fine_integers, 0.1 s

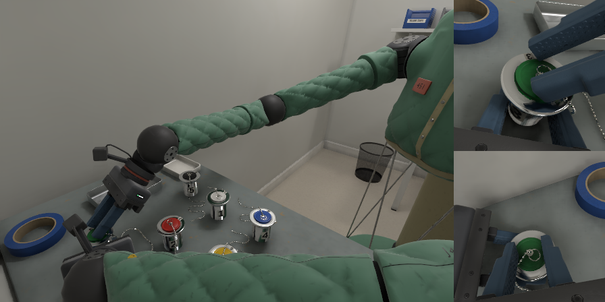R 1045 284 78, 59 46 -66, 61 -79 0, 28. L 1047 287 19, 40 -76 -51, -88 -47 0, 41. Camera 800 664 442, -5 -89 -46, -100 6 0
104468,28419,7782,-25029,-8535,-11267,2850,104668,28692,1876,20252,-12140,11461,4094

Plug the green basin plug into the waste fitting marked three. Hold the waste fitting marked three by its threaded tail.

104479,28522,8023,-25099,-8585,-11199,4550,104699,28626,1808,20284,-12202,11477,3112
